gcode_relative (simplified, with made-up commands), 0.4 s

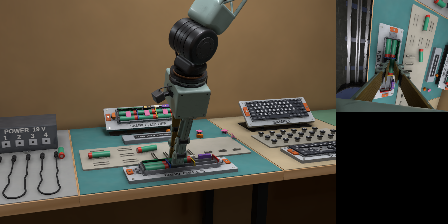R 764 -238 49, 0 -36 -93, 0 -93 36, 17. Base. Camera 1064 738 421, -26 -93 -24, -96 27 0

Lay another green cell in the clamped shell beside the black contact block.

G91 G1 X-0.2 Y0.0 Z-0.3 A0.0 B0.0 C0.0 S31.7
